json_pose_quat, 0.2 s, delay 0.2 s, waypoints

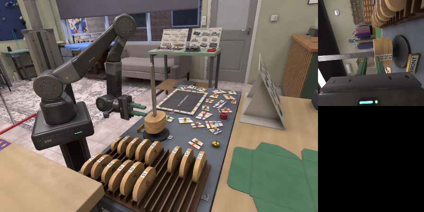R 326 344 102, 82 58 -2, -1 -1 -100, 24. Base. Camera 998 94 464, -81 40 -43, 46 89 -5
{"arm": {"position": [0.326, 0.344, 0.102], "rotation": [0.623, -0.632, 0.328, -0.323], "gripper": 0.024}, "base": [0.000, 0.000, 0.000]}

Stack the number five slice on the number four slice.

{"arm": {"position": [0.353, 0.311, 0.132], "rotation": [0.540, -0.704, 0.369, -0.276]}, "base": [0.001, 0.000, -0.001]}
